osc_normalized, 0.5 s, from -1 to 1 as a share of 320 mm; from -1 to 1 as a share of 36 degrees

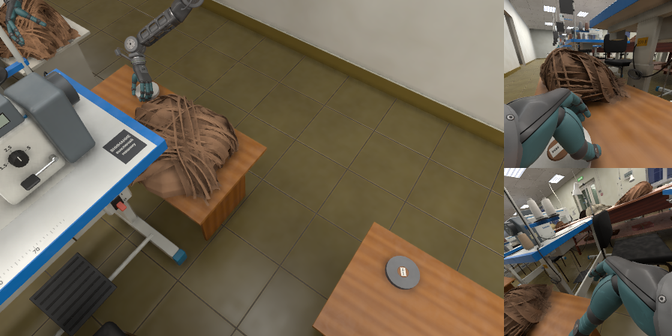R 531 -75 713, -11 80 -59, 99 13 0, 96, tips 15 -12 123, 21 106 124, 4 106 125, -13 107 122. L 395 280 445, 57 4 -82, -17 -97 -17, 55, tips 15 -12 124, 21 -82 125, 4 -82 125, -12 -83 122. Base. Camera 1027 1348 1611, -44 -31 -84, -57 82 0

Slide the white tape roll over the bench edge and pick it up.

[0.000, 0.000, 0.000, 0.000, 0.000, 0.000, -1.00, 0.000, 0.000, 0.000, 0.000, 0.000, 0.000, 0.000, 0.000, 0.000, 0.000, 0.000, 0.000, -0.071, 0.001, 0.002, 0.000, 0.000, 0.000, -0.16, -0.001, 0.002, 0.003, 0.000, 0.000, 0.000, 0.000, 0.000, 0.000, 0.000, 0.000, 0.000, 0.000, 0.000, 0.000]
